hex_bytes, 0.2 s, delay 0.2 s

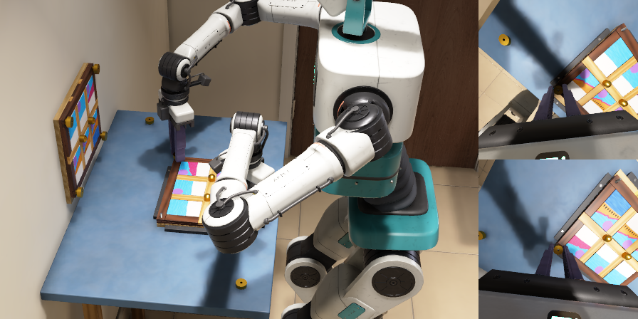R -142 1164 1560, 0 100 0, 42 0 -91, 23. L 31 1163 1310, 0 100 0, -74 0 67, 22. Base. Camera 1207, 1 60 80, 100 -1 0

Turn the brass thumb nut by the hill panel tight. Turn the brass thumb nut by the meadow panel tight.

800800800800805CBBEBA800800800805803CC7EBA800800800
